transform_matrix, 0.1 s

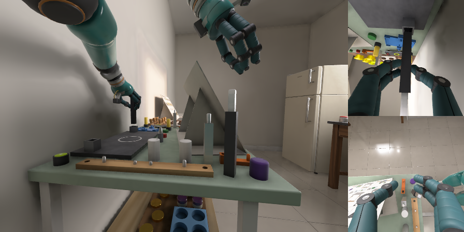R 404 -255 233, -22 -47 -86, -91 42 1, 32, tips 0 -25 146, 12 24 147, -12 24 147. L 833 -19 146, 70 -35 -62, 44 90 -1, 15, tips 0 16 145, 12 -16 146, -12 -16 146. Base. Head -17 4. Camera 176 -27 139, 95 -30 -7, -30 -96 0
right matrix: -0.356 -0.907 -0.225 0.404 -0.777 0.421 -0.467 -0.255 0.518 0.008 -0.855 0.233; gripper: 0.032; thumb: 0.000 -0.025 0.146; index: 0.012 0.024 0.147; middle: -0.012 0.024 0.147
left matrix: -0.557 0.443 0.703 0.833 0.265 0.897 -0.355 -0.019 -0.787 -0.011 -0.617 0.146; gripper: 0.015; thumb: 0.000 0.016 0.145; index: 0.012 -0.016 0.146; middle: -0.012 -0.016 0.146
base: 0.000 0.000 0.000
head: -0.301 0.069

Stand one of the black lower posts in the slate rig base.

right matrix: -0.356 -0.907 -0.225 0.403 -0.777 0.421 -0.467 -0.255 0.519 0.008 -0.855 0.233
left matrix: -0.560 0.438 0.703 0.834 0.260 0.899 -0.353 -0.019 -0.787 -0.015 -0.617 0.144; gripper: 0.001; thumb: 0.000 0.008 0.141; index: 0.012 -0.009 0.144; middle: -0.012 -0.009 0.144
